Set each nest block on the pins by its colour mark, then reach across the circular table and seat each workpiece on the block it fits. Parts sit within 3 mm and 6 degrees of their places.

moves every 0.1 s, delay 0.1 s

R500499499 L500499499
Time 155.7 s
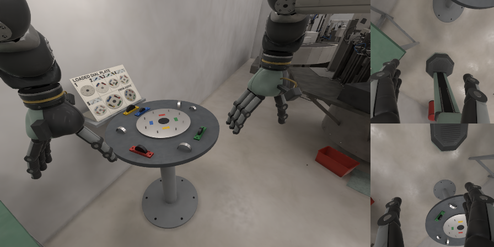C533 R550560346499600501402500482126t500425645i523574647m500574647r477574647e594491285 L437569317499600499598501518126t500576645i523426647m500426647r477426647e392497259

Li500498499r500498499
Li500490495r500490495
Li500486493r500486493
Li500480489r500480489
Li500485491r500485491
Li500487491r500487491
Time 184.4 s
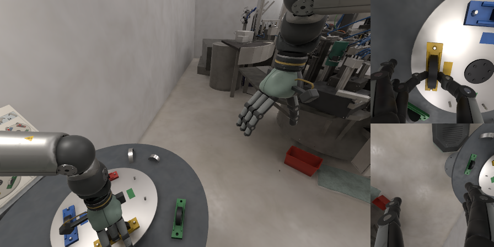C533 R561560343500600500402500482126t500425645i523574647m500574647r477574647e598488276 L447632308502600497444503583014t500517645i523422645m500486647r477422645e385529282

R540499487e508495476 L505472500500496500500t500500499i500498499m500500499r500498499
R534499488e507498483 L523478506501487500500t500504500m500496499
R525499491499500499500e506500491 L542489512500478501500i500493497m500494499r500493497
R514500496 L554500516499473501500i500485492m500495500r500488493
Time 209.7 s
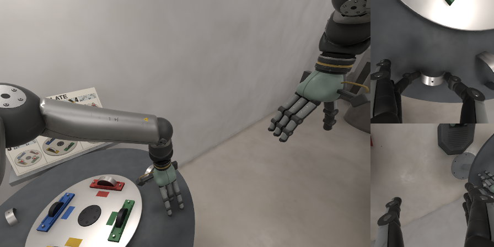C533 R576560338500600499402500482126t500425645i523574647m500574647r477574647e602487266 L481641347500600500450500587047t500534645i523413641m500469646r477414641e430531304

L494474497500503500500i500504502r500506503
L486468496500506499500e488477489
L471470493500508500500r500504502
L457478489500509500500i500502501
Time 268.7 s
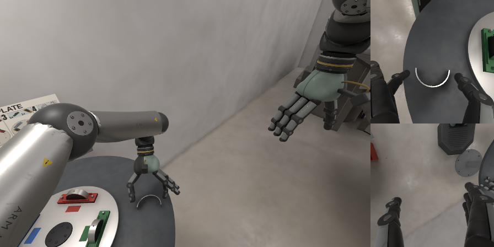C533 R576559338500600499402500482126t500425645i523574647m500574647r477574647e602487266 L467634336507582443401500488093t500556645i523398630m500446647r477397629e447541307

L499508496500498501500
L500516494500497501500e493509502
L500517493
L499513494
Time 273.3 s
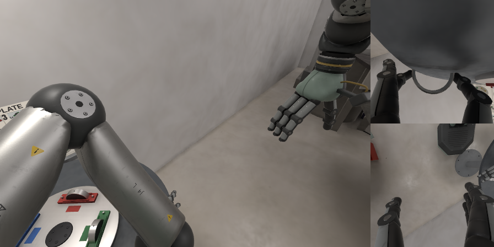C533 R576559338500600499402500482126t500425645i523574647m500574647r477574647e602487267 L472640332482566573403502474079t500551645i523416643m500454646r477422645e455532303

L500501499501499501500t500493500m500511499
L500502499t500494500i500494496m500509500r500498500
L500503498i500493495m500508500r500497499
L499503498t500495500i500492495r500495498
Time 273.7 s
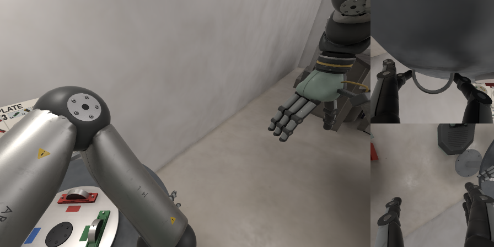C533 R576559338500600499402500482126t500425645i523574647m500574647r477574647e601487267 L472641332481565574404502473080t500551645i523415643m500453647r477420644e457533304

L499503499i500492495m500507500r500495497
L499502499t500496500i500493495r500494497
L499503499i500495496r500495497
L499504499i500496497r500496498
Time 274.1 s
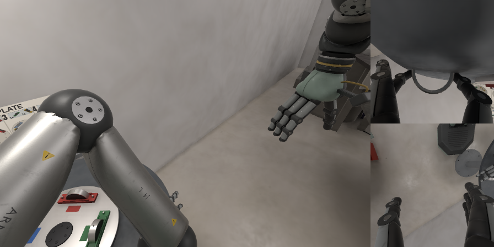C533 R576559338500600500402500482126t500425645i523574647m500574647r477574647e601487267 L472642332481564574404501474080t500550645i523410639m500453647r477414641e458534304

L499499499m500507500r500497498
hold
Li500496497r500498499
hold
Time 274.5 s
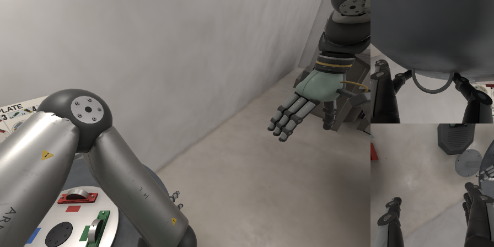C533 R576559338500600499402500482126t500425645i523574647m500574647r477574647e601487267 L472642332481565574404501474080t500551645i523407638m500453647r477411639e457534304

hold
hold
Lt500498500i500499499m500503500
Lt500499500i500501500m500500501
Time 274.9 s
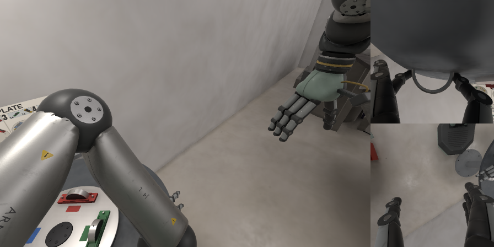C533 R576559338500600499402500482126t500425645i523574647m500574647r477574647e601487267 L472642332481565574404502473080t500551645i523407637m500453647r477410639e457534304

Lt500501500m500499500
Li500498499
Lt500502500m500499500
Lt500502500m500499500
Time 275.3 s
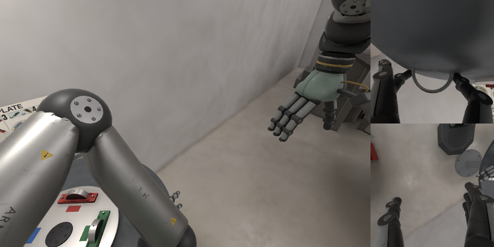C533 R576559338500600499402500482126t500425645i523574647m500574647r477574647e601487267 L472642332481565574404502473083t500552645i523410639m500451647r477410639e457534304

Lt500505500m500495500r500499499
Lt500505500i500494495m500494500r500493495
Li500495496r500490493
Li500496497r500490493
Li500490492r500494495
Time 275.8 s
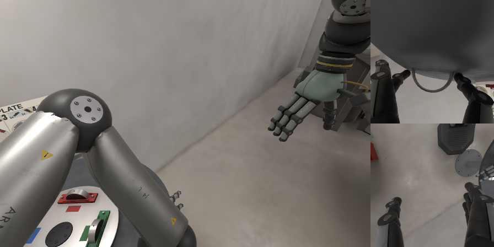C533 R576559338500600499402500482126t500425645i523574647m500574647r477574647e601487267 L472642332481565574404502474093t500556645i523407638m500446647r477403634e457534304

Lr500497497
Li500493494r500498498
Li500497497
Li500498498r500497498
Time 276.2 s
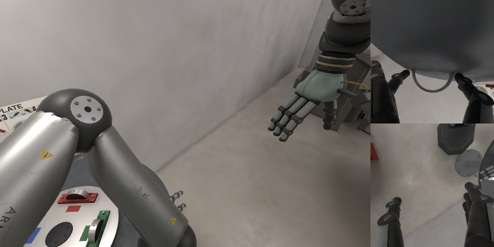C533 R576559338500600499402500482126t500425645i523574647m500574647r477574647e601487267 L472642332481565574404502474094t500557645i523399631m500445647r477401632e457534304

L499498499498500499500r500496496
L499496499494500498500i500499499r500497497
L498495500490500497500
L498494500486500497500
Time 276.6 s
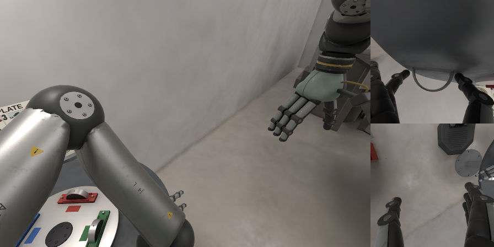C533 R576559338500600499402500482126t500425645i523574647m500574647r477574647e601487267 L472641332482570570404502473094t500557645i523398629m500445647r477398629e448530304

L498493501482500495500
L499493502480501494500
L499494502478501494500
L499494503477501493500e460495490
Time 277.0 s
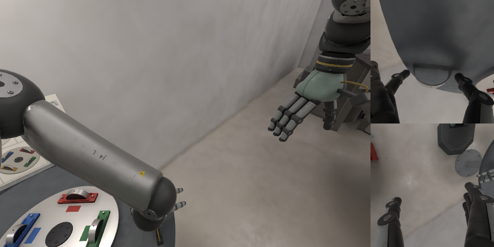C533 R576559338500600499402500482126t500425645i523574647m500574647r477574647e602487267 L472639332487587548404501473094t500557645i523397629m500445647r477397629e426525301

L499495503477500493500e470500493
L498496502478500494500e479504496
L498498502480500495500
L499499502484500496500
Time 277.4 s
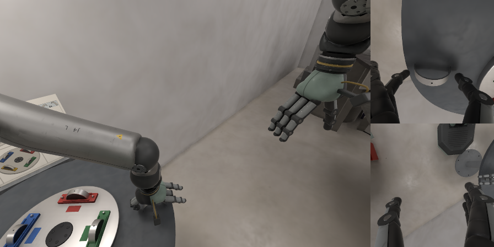C533 R576559338500600500402500482126t500425645i523574647m500574647r477574647e602487267 L472638333496599517404500473094t500557645i523397629m500445647r477397629e416526299

L499499501488500496500
L499499500492500497500
L499499499496500499500
hold
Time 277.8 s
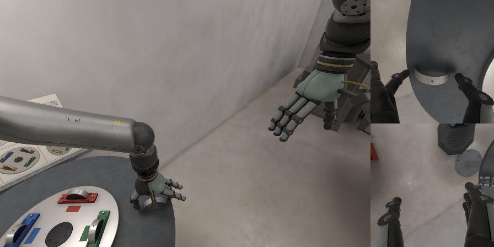C533 R576559338500600499402500482126t500425645i523574647m500574647r477574647e602487266 L472637333501600500404501473094t500557645i523397629m500445647r477397629e416528299

hold
L499504499t500498500m500501500
L498508499m500502500
L499508499t500494501i500503503m500508501r500503503
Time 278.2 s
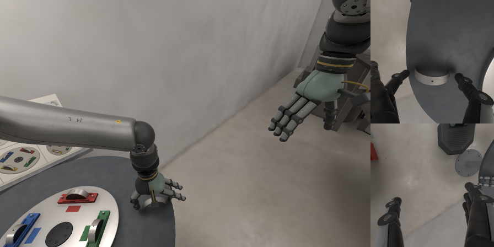C533 R576559338500600500402500482126t500425645i523574647m500574647r477574647e602487266 L472639333500600500404500473093t500556645i523397629m500445647r477397629e416529300

L499506499t500499500i500499500m500501500r500500501
L499504499t500497500i500501501m500504500r500501501
Lt500501500i500499499m500498499r500499499
L500500499
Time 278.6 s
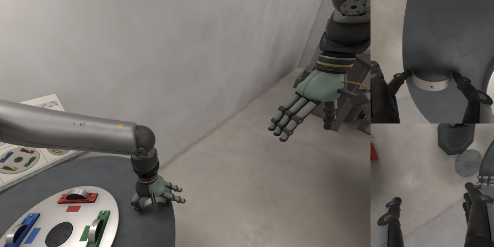C533 R576559338500600499402500482126t500425645i523574647m500574647r477574647e602487266 L472641333500600500404500473086t500553645i523399630m500450647r477399631e416530300

Lt500500499m500501500
Lt500496500m500505500
Lt500494500m500505500
Lm500505500
Lt500501500m500501500
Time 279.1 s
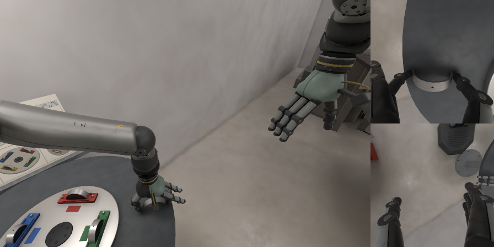C533 R576559338500600499402500482126t500425645i523574647m500574647r477574647e602487266 L472641333500600500404500473082t500552645i523399631m500452647r477399631e416530300

Lt500498500i500499499m500506500r500499499
Lt500494500i500502502m500512499r500502502
Lt500492500i500506505m500514499r500506505
Lt500492500i500508506m500512499r500508506
Lt500489500i500508506m500514499r500508506
Li500507505r500506504
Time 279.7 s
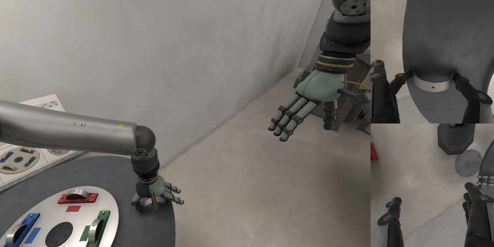C533 R576559338500600499402500482126t500425645i523574647m500574647r477574647e602487266 L472641333500600500404500473079t500551645i523407637m500454646r477407637e416530300

Li500507504r500507504
hold
Li500505503r500506504
Li500506503r500507504
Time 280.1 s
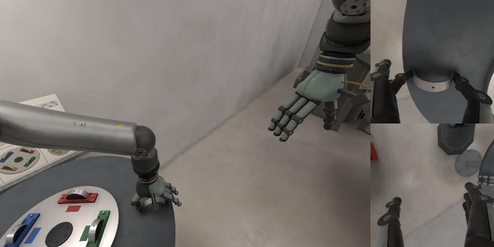C533 R576559338500600499402500482126t500425645i523574647m500574647r477574647e602487266 L472641333500600500404500473079t500551645i523414641m500454646r477414641e416530300

hold
L500497498r500502501
L500495498i500504502r500501500
L500490498501500501500
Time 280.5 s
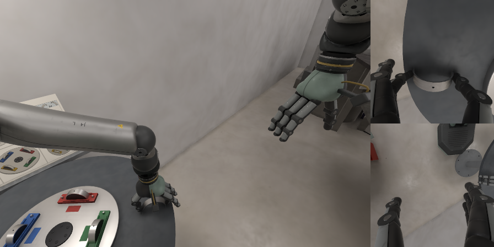C533 R576559338500600499402500482126t500425645i523574647m500574647r477574647e602487266 L472640333500600500404500473079t500550645i523419644m500454646r477419644e416530300

L499484498
L495476496500501500500t500491500i500502501r500503501
L488470493500502500500e488480488
L477471486500503500500e478478482
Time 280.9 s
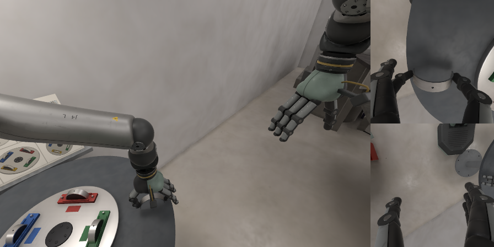C533 R576559338500600499402500482126t500425645i523574647m500574647r477574647e602487266 L468630331499600501403500476079t500551645i523422645m500454646r477422645e413524297

L466476479500504500500e468482477
L458484475499504500500e461489474
L455491473499503500500e460494472
L454495471499504500500e459497469
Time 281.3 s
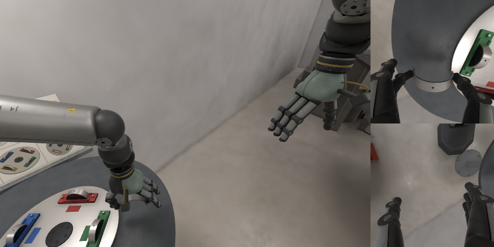C533 R576559338500600499402500482126t500425645i523574647m500574647r477574647e602487267 L453624322500600501402500480079t500551645i523422645m500454646r477422645e397518285

L456497471500504500500e461499468
L457497470500503500500e463501466
L457497468500503500500e463505462
L459497467500504501500e461516461
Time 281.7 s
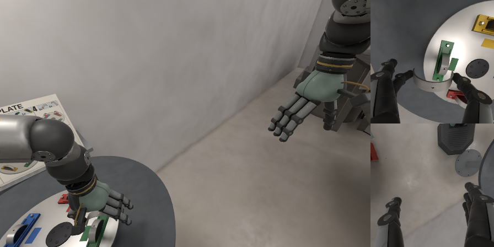C533 R576559338500600499402500482126t500425645i523574647m500574647r477574647e602487267 L434623309500600501401501486079t500551645i523422645m500454646r477422645e379518269

L459497465499504501500
L460497464499503501500
L461497463500503501500
L463498462500504501500
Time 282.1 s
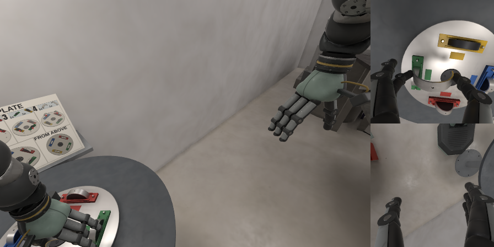C533 R576559338500600499402500482126t500425645i523574647m500574647r477574647e602487267 L417622294500600501400500491079t500551645i523422645m500454646r477422645e364527247

L465500463499504501500
L471506469499503501500
L479512478e490522470
L488515488499501501500e496511487
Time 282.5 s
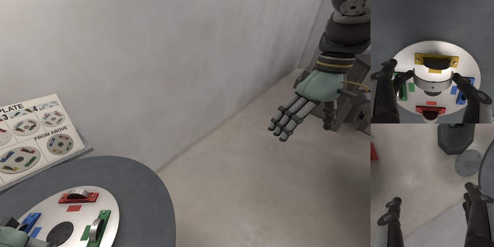C533 R576559338500600500402500482126t500425645i523574647m500574647r477574647e602487267 L405624281500600501400500496079t500551645i523422645m500454646r477422645e356540229

L496514496e498505499
L500509499e500500504
hold
hold
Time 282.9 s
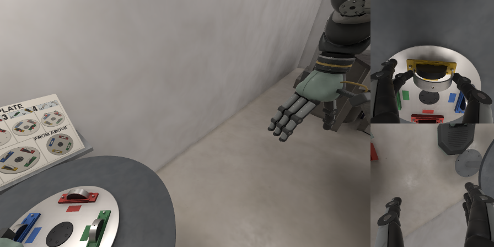C533 R576559338500600499402500482126t500425645i523574647m500574647r477574647e602487267 L403629280500600500400500497079t500551645i523422645m500454646r477422645e356542228

hold
hold
hold
L502499500
L502499500
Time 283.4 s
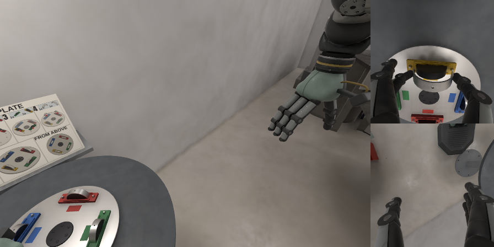C533 R576559338500600499402500482126t500425645i523574647m500574647r477574647e602487267 L403629280499600500400499497079t500551645i523422645m500454646r477422645e356542228

hold
hold
hold
L501501499501500499500
L502503499501500498500
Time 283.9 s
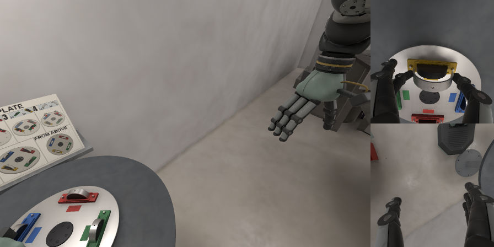C533 R576559338500600499402500482126t500425645i523574647m500574647r477574647e602487267 L404629280500600500400500497079t500551645i523422645m500454646r477422645e356542228

L502504499
L501505499
L501505499
L501504499
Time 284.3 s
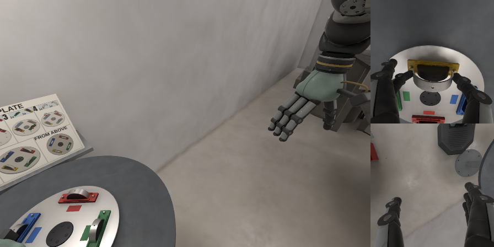C533 R576559338500600500402500482126t500425645i523574647m500574647r477574647e602487267 L404631280501600501400501497079t500551645i523422645m500454646r477422645e356543228

L500504499
L500505499e500506503
L500504499
L500504499
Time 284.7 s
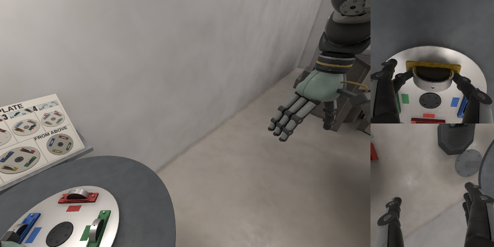C533 R576559338500600500402500482126t500425645i523574647m500574647r477574647e602487267 L404633280501600501400501497079t500551645i523422645m500454646r477422645e355545228

L501504500
L500499499
hold
hold
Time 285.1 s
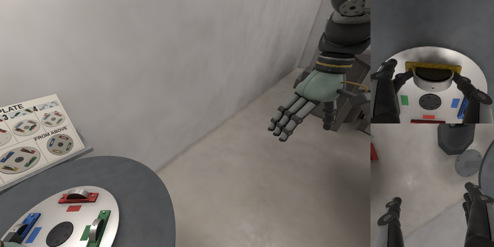C533 R576559339500600499402500482126t500425645i523574647m500574647r477574647e602487267 L404633280501600501400501497079t500551645i523422645m500454646r477422645e355545228

L501499499
hold
hold
L501500500t500493500m500511500
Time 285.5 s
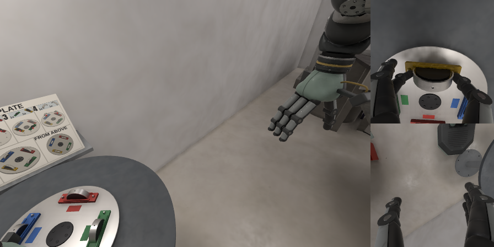C533 R576559338500600500402500482126t500425645i523574647m500574647r477574647e602487267 L404633280501600501400501497079t500551645i523422645m500454646r477422645e355545228

Lt500497500m500504500
L500500499t500501500m500499500
L500499499
L500496499t500501500
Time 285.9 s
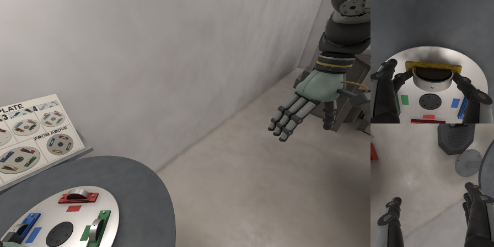C533 R576559338500600499402500482126t500425645i523574647m500574647r477574647e602487267 L404633280501600501400501497082t500552645i523422645m500452646r477422645e355545228

L500491499
L501482499t500506501i500491495m500495500r500491495
L502473500t500512501i500486492m500488500r500486492e502486498
L506465506t500514500i500486492m500487500r500486492e505474505
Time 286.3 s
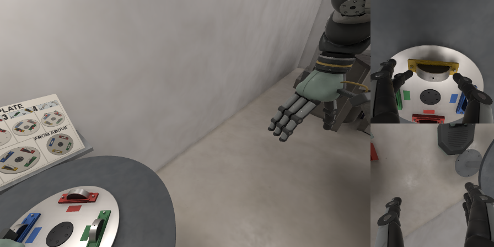C533 R576559338500600499402500482126t500425645i523574647m500574647r477574647e602487267 L404626280501600501400501497091t500557645i523415642m500448647r477415641e356543227

L510460513i500487491r500488492
L516459522t500505499i500488491r500490493
L520462527499500501500t500501500r500492494
L520467527t500499500i500494495r500494496
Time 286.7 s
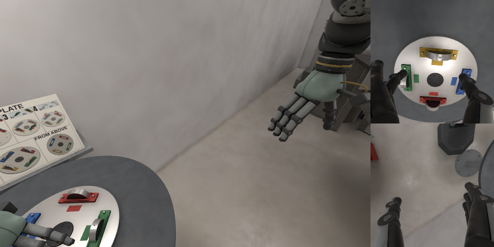C533 R576559338500600500402500482126t500425645i523574647m500574647r477574647e602487267 L411608291500600500400500497109t500566645i523400631m500439646r477401632e361527236

L518473523t500498500r500496497e518470522
L515478518t500498500
L512484513t500498500r500499499
L506491507t500498500
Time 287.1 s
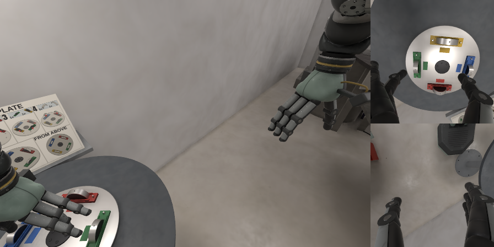C533 R576559338500600500402500482126t500425645i523574647m500574647r477574647e602487267 L417600298500600500400500496107t500564645i523398629m500439646r477399631e367517244

hold
hold
hold
hold
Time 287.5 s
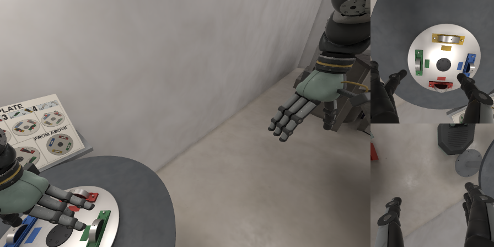C533 R576559338500600500402500482126t500425645i523574647m500574647r477574647e602487267 L417599299500600500400500496105t500562645i523398629m500439646r477399631e368516244

hold
hold
L500500498
hold
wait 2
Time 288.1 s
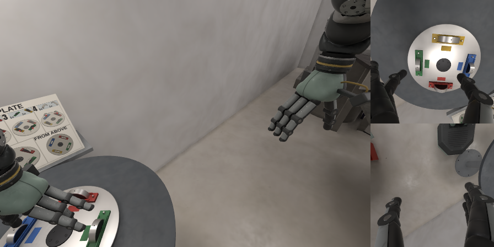C533 R576559338500600499402500482126t500425645i523574647m500574647r477574647e602487267 L417599298500600500400500496105t500562645i523398629m500439646r477399631e368516244

hold
hold
hold
hold
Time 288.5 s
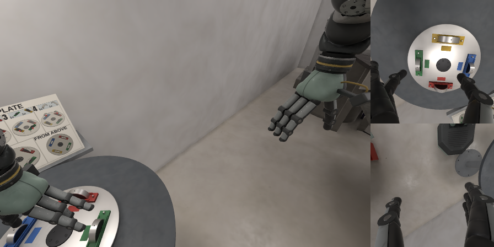C533 R576559338500600499402500482126t500425645i523574647m500574647r477574647e602487267 L417599298500600500400500496105t500562645i523398629m500439646r477399631e368516244

hold
hold
hold
hold
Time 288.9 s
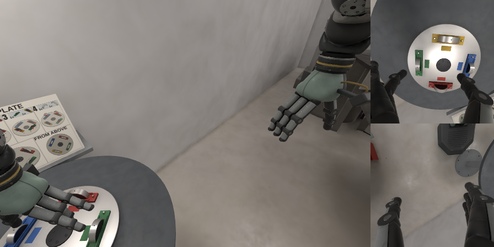C533 R576559338500600499402500482126t500425645i523574647m500574647r477574647e602487267 L417599298500600500400500496105t500562645i523398629m500439646r477399631e368516244

done
